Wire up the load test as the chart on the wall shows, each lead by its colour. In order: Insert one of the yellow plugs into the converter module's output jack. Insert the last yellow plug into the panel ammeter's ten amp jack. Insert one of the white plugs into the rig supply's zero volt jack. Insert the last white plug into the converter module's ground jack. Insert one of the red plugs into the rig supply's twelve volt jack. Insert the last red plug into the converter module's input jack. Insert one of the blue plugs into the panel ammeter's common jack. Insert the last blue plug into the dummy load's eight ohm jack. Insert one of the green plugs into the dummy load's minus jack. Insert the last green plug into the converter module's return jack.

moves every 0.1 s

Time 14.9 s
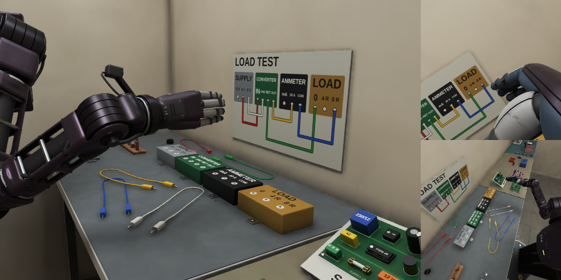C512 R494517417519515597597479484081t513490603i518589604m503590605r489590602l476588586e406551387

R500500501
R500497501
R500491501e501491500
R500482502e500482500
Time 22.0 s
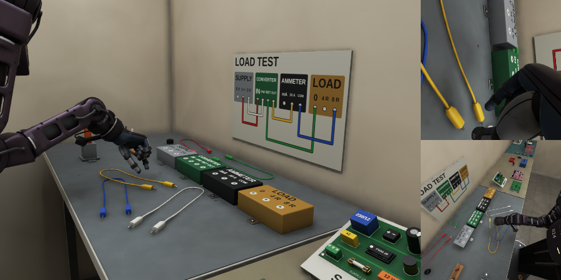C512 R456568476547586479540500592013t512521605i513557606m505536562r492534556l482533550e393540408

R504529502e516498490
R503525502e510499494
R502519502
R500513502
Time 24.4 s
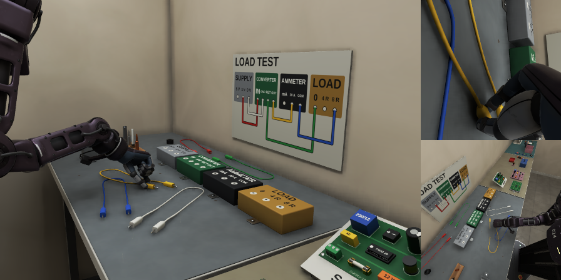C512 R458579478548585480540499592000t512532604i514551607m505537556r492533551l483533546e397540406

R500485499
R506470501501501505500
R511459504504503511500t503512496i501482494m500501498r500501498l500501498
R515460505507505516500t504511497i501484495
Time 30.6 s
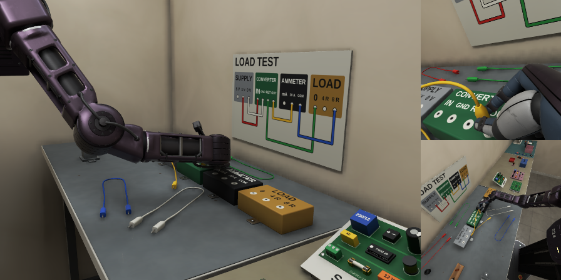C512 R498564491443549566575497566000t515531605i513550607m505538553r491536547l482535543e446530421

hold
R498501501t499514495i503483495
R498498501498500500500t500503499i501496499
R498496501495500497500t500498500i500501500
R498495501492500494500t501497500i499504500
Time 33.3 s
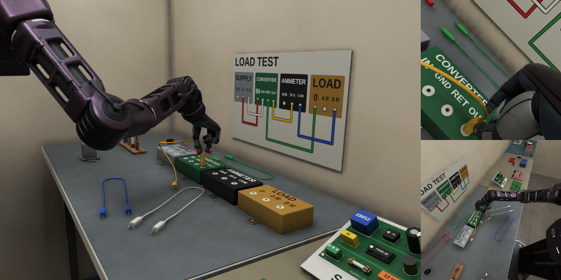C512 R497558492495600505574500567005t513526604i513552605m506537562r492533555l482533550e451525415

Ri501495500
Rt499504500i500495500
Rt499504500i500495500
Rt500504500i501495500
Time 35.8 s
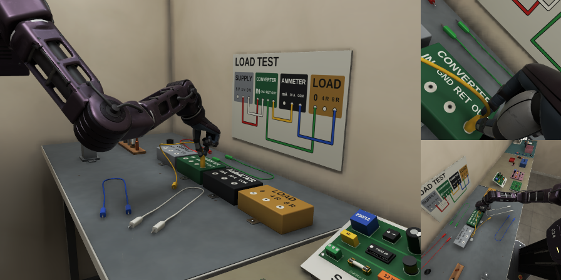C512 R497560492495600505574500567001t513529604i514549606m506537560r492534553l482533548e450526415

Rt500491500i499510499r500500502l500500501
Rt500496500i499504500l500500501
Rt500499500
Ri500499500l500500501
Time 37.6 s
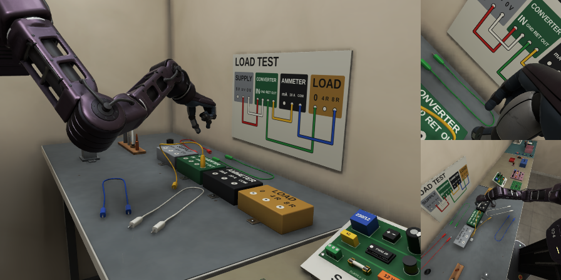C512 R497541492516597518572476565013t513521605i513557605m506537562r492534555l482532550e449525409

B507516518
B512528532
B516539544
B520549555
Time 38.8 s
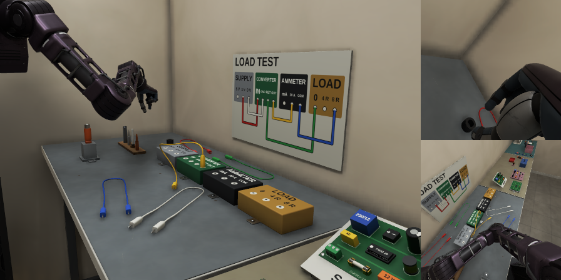C512 R434541601506597523536476590013t513521605i513557605m506537562r492534555l482532550e428525504

B511525529
B506514516
hold
hold
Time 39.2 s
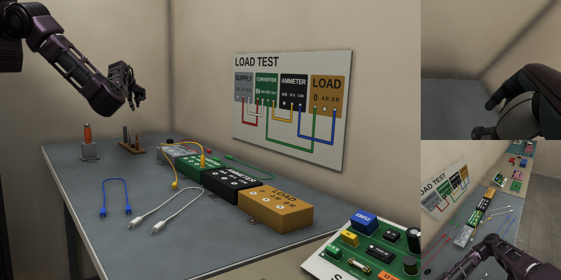C512 R423541612505597523531476592013t513521605i513557605m506537562r492534555l482532550e423525515

hold
hold
hold
R498500499503502497500
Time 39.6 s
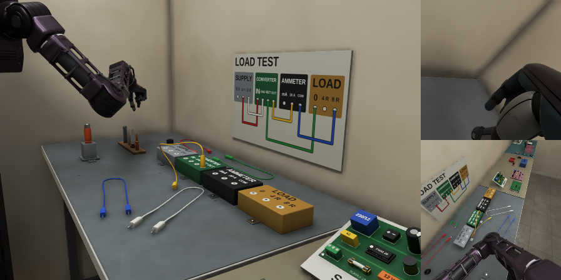C512 R424541611505597524531476592013t513521605i513557605m506537562r492534555l482532550e423525515

R501500494507505494500
R504501482508510491500
R508501471508514490500
R514500459504516492500
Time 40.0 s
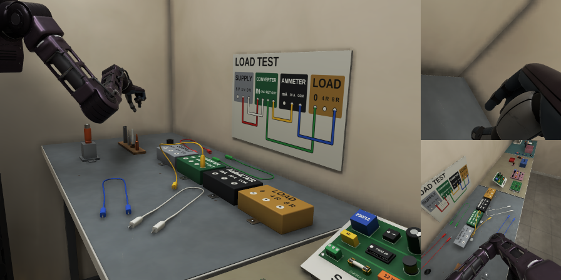C512 R426541605518593532539464585013t513521605i513557605m506537562r492534555l482532550e417529507

R518500451501517495500
R520501447497517497500
R521502447495516498500
R522503447493516499500
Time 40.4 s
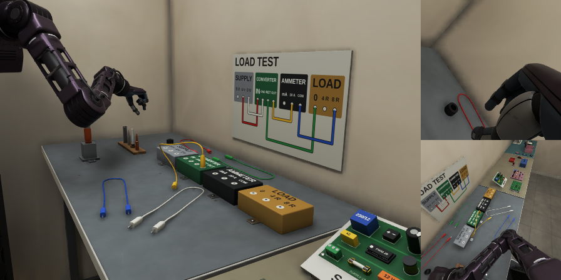C512 R435542585529592525555463575013t513521605i513557605m506537562r492534555l482532550e413528491

R522503447492515501500
R521503447492515501500
R522503447492515501500
R522504448491514502500e494483469
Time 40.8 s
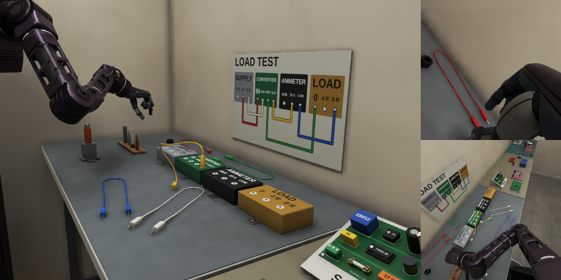C512 R443543565531594512568469567013t513521605i513557605m506537562r492534555l482532550e410523476

R522504448491514502500e495482471
R522505448490514502500e493483473
R522506448490514502500e490485476
R522506448490514502500e490486479
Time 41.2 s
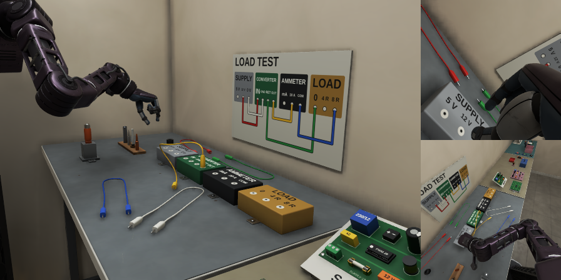C512 R453545541529595492582480554013t513521605i513557605m506537562r492534555l482532550e407516466

R522507448491514502500e490487481
R521508449491514502500e491489484
R522509449491514502500e492489487
R522510449490514502500
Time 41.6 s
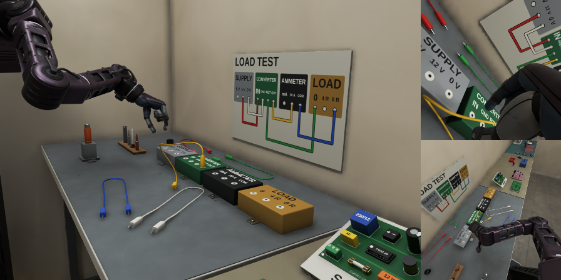C512 R462548519523594476591488539013t513521605i513557605m506537562r492534555l482532550e403511458

R522511449490515502500
R521514451491515502500
R521517452491516502500
R521521453491517503500e506500503
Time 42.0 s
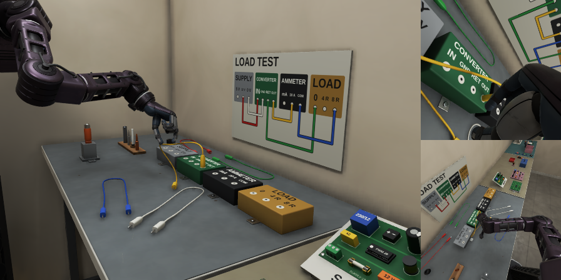C512 R471554498513591460598495520013t513521605i513557605m506537562r492534555l482532550e402509456

R520525457491517503500e510503507
R515528469492516502500e511507512
R508526483493513501500
R503516494
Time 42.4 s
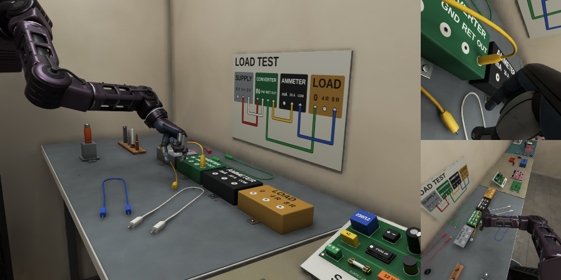C512 R477564484500586450600500499013t513521605i513557605m506537562r492534555l482532550e405512460

hold
R499500502500500500500
R499500502
hold
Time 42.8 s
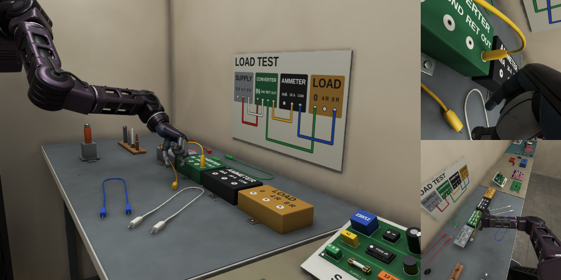C512 R477566483498586449600500497013t513521605i513557605m506537562r492534555l482532550e406513461

R500506500
R500517498
R499526496
R499528497
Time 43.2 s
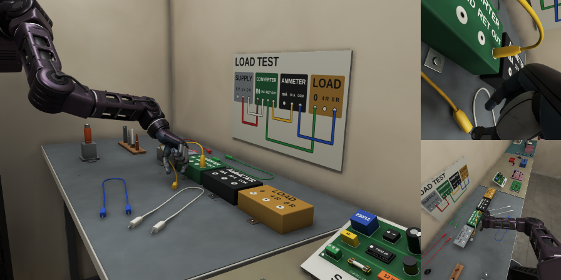C512 R478572482498586448600500497013t513521605i513557605m506537562r492534555l482532550e405515463

R499523499
R499516500
R499508501
hold
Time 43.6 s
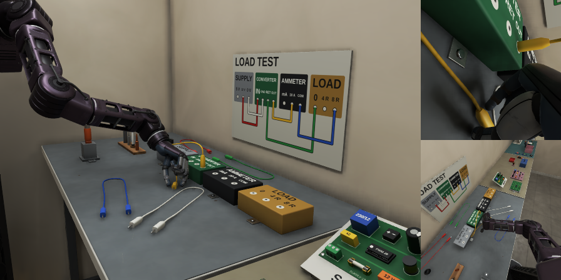C512 R477579482498586448600500497013t513521605i513557605m506537562r492534555l482532550e404518465

hold
Rt501506500i500495500
hold
Ri500495500
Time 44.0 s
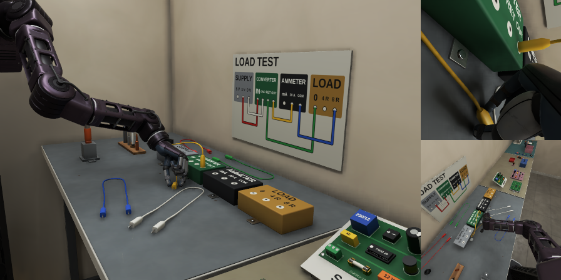C512 R477579482498586449600500497008t512525605i513553605m506537562r492534555l482532550e404518465

Rt500506500i500495500
Rt500506500i500495500
Rt501506500i501494500
Rt501503499i501496499
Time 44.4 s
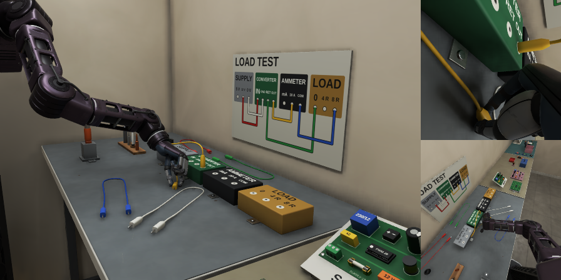C512 R477579482499586449600500497002t512529605i513551606m506537562r492534555l482532550e404518465

Rt501509497i502490497m500500499r500500499l500501499
Rt502514494i503485494m500500497r500500497l501500498
Rt502516494i503483493l501500498
Rt502516494i503482492m500500497l501500498
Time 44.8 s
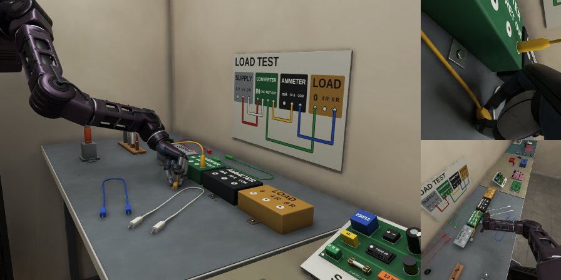C512 R478579482499586449600500497000t513530604i514550606m506537559r492534553l483533548e404518465

R499501501i502483493m500500497r500500498l501500498
Rr500500498
Rm500500497r500500498l500500498
hold
Rm500500498r500500498l500500498
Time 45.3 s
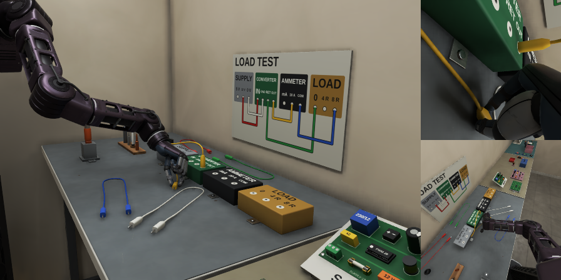C512 R477579482499586449600500497001t512530604i513550605m506537555r492534550l482533545e404518465

R500493500m500500498r500500498
R501479500
R504466499504503500500t502514496i503485495m500501498r500501498l500501499
R507460497511506499500t501509497i502490497e503484487
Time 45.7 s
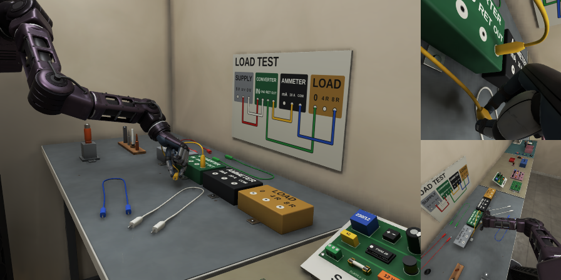C512 R479570481497588452600500494001t512530605i514550606m506538553r492534548l482533544e404515463

R509462495516508499500t501507498i502491497
R511467493517509498500i501491497m500500501r499502500l500501500
R512474493517510497500
R513478493517510496500
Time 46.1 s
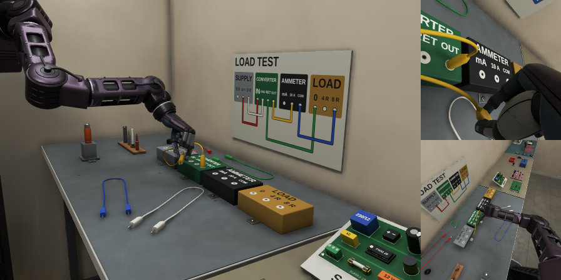C512 R483558479495597475598500482002t512529605i514550606m506538554r491536548l482534544e404511459

R513482493517509496500
R513484493517509495500
R513486492517510495500
R512489493517510494500
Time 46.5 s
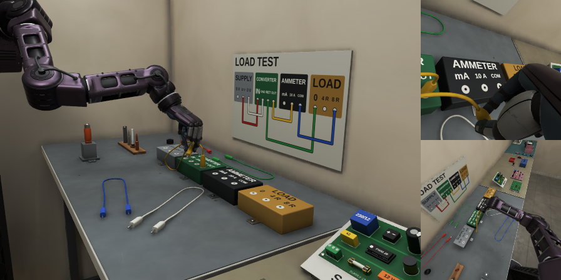C512 R489552476499600500595500469002t512529605i514550606m506538554r491536548l482535544e403512459

R512491493516509494500
R513492493516509493500
R513493493516510492500
R512495493516510492500
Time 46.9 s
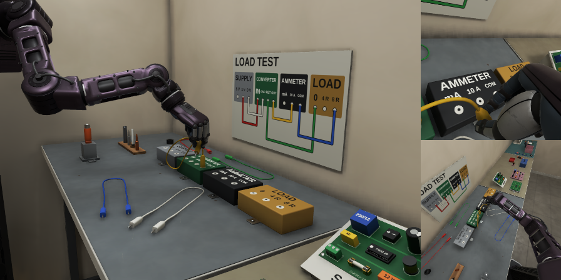C512 R495549474510597522590500456002t512529605i514550606m506538554r491536548l482535544e402515461

R512497493515509491500
R512498493515509491500
R512500493515510490500
R512501494515510490500
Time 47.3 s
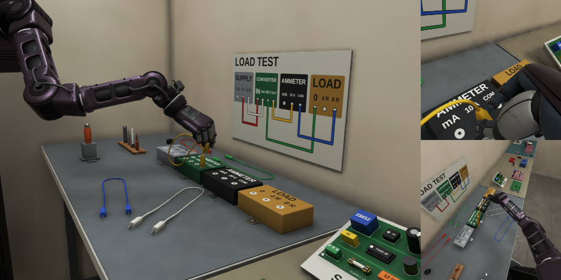C512 R500548472524589538585500447002t512529605i514550606m506538554r491536548l482535544e402519464

R511502494514510489500t502509497r500500501
R510503494514509489500
R510505494514510488500
R510508495513510488500
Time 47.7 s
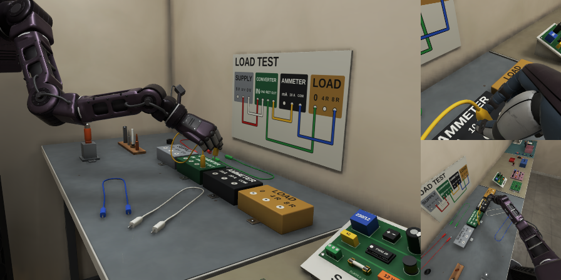C512 R506550469545573552576500434002t512529604i514550606m506538554r491536549l482535544e401524470

R509510496512510488500
R508512496512509487500
R506514497511508488500
R504517498508507491500
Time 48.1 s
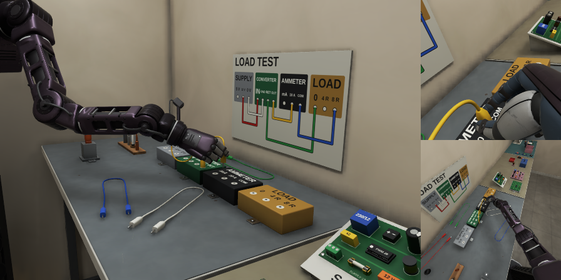C512 R510555467562555556567500426002t512529604i514550606m506538554r491536549l482535544e401528475

R502514500505505494500
R500507501t503508498
hold
hold
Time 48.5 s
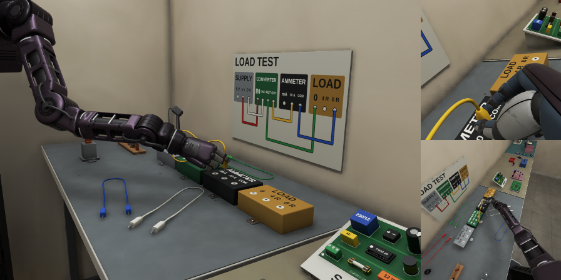C512 R510558467565551556565500424002t513529605i514550606m506538554r491536549l482535544e401529477

hold
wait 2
R500499502
hold
hold
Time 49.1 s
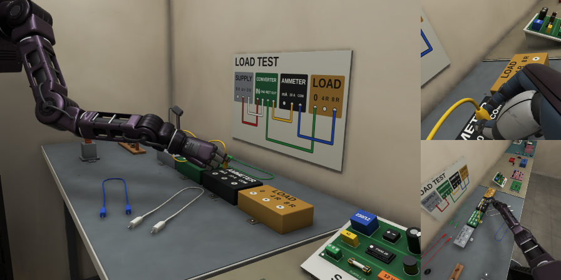C512 R510558467565551556565500424002t513529605i514550606m506538554r491536549l482535544e401529478

R499499502
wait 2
R499504501502500500500
R498509499503500500500
R498508499
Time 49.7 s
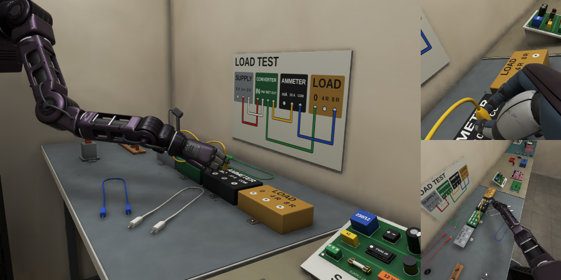C512 R510559467565550557565502424002t513529605i514550606m506538554r491536549l482535544e402528477

hold
hold
hold
R498500502499500499500
hold
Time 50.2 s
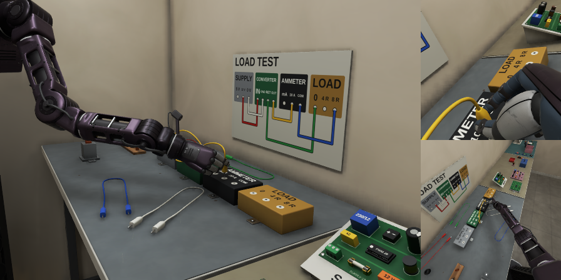C512 R510560467565550557565501424002t513529605i514550606m506538554r491536549l482535544e401528477

R498501502
R499501501
R499503501
R499503501
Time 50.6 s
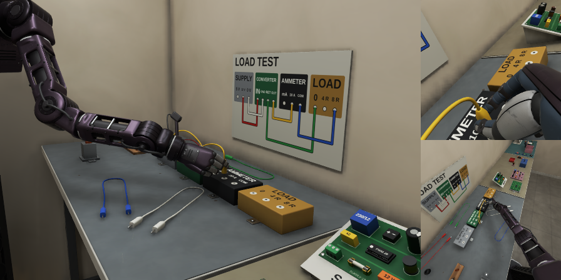C512 R510561467566550557565501424002t513529605i514550606m506538554r491536549l482535544e401528477

hold
hold
hold
R499501502t501510497i501490497r500500499
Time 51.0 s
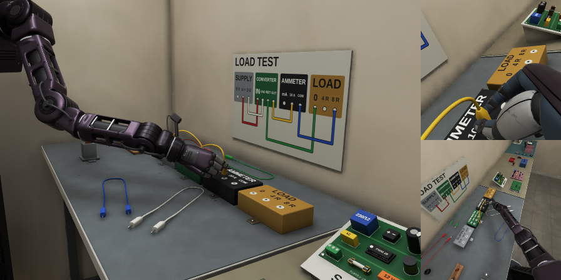C512 R509562467566550557565501424002t514529605i514550606m506538554r491536549l482535544e401528477

hold
R500503502
R500504501t501512496i501488496m500500499r500500499l500500499
R499505501t502514495i502486495
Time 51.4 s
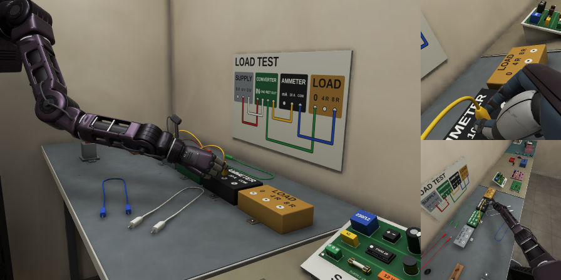C512 R510563466566549557565500424002t514529605i513549606m506538553r491536548l482535543e402528477

R499505502t501516494i503485494e501497496
Rt500518494i503483493l500501500e501498497
Rt501519493i503481492
Rt501520492i503480491
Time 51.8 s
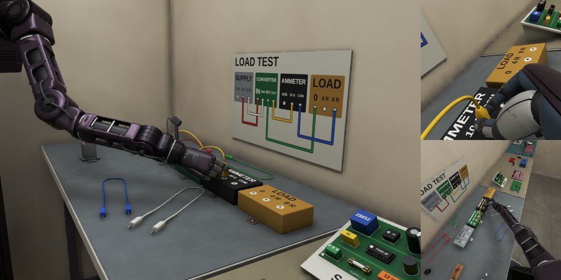C512 R510564466566550557565500424001t514530605i513549606m506538553r491536547l481535543e402527476

R499501502
hold
Rt500510497i502490497
R499499502t500499500i500499500
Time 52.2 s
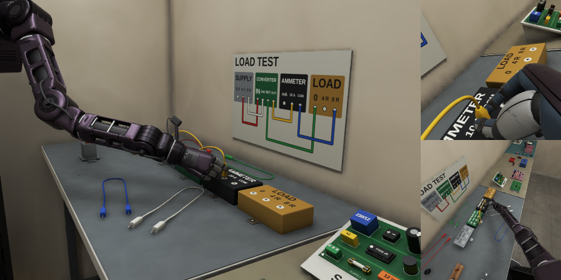C512 R510564466566550557565500424001t514530605i513549606m506538553r491536547l481535543e402527476

R499498503498499502500t500498500i500502500
R500495504495499505500t500496500i499503500
R501492504492500509500
R501491503489501513500
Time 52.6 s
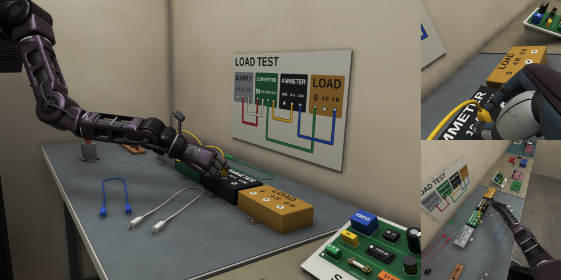C512 R510562467561559553565500424007t514526605i513553606m506538553r491536547l481535543e402528477

R501491502487500515500m500500502r500499502l500500501
R501492502487500515500t499500500m500499506r500499503l501498504
R502492501487500515500m500499504l500499503
R502493502487500515500m500498504r500499506l501498504
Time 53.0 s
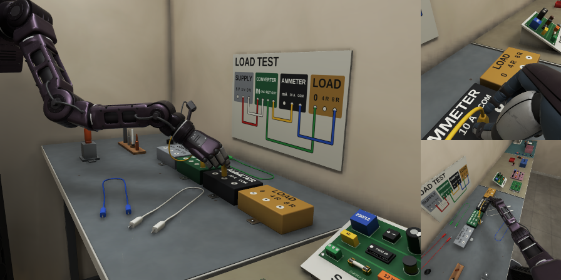C512 R510560467546579540565500424007t513525605i513553606m506537557r492535550l482534546e406527479

R502493503486500516500m499499503l500500502
R502494504486500516500i500500499
R502494504487500515500l500500501
R502495503487500515500t499500500m500500502r500500501l500500501
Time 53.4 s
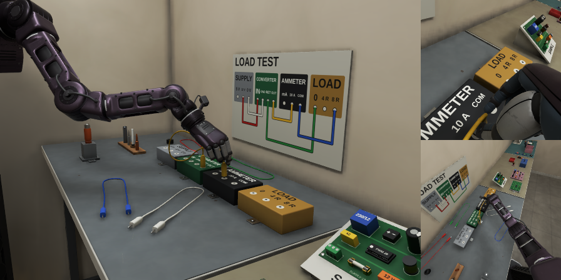C512 R510558467528593524565500424006t513525605i513553605m505536560r492534555l482534548e413522479

R502495503488500514500l500500501
R502495503490500512500m500501502l500500501
R501497502493500509500
hold
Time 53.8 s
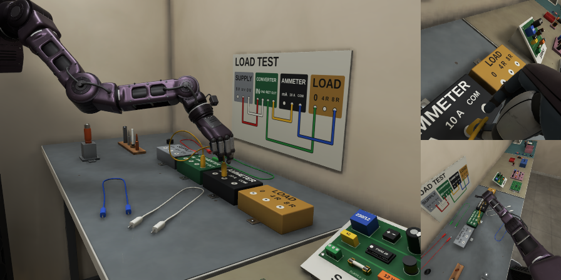C512 R511557467514598512565500424007t512525605i513553605m505536562r492534556l482534549e420517480

hold
R499499501
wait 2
R498499502
R497499503t500506500i500496501l501499501
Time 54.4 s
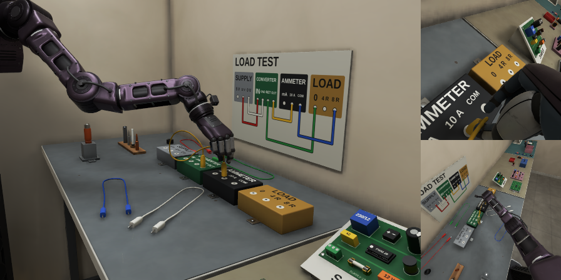C512 R511557467513598512565500424007t512525605i513553605m505537562r492534556l482533549e421517480

R497500502
Rt500506500i501494500
Rt500506499i501492499
Rt500506499i501493499
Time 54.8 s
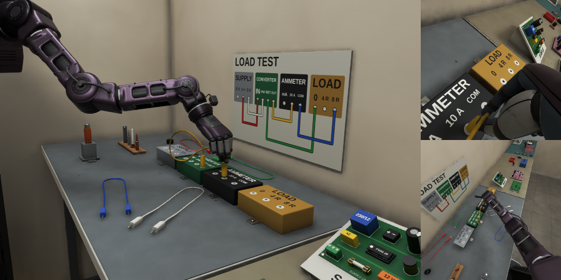C512 R510557468513598512565500424000t512532605i513547606m505537562r492534556l482533550e420517480

Rt500505500i501494499
Rt500505500i501494499
R499501501t500507499i501494498
R499503501t500504499i501496499
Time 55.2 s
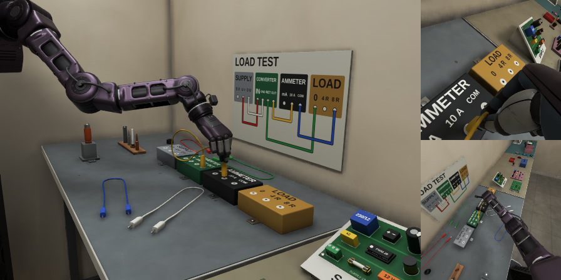C512 R510557468513598511565500424000t513533606i514545606m505537562r492534556l482533550e420517480

R499505501t501513496i502489496m500500499r500500499l500500499
R499507501t501521492i503481492m500500497r500500497l500500498
R498509501t502526488i504476488
R498511501m500500497l501500498
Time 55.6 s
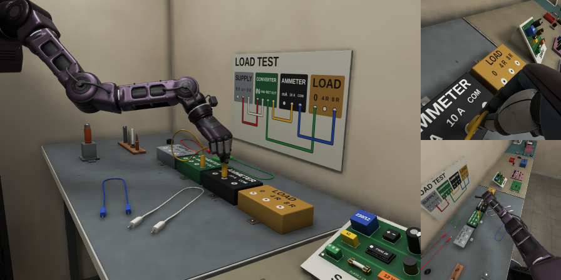C512 R510558468514598511565500424000t513534605i514546606m505537560r492534553l482533548e420517481

R498513501t502525489i504475488m500500497r500500498l501501498
R499514500500500501500t501521491i503478490r500500498
R499515500t501517494i503483493m500500497r500500498l500500498
R498514501t500512496i502487496r500500498l500500498
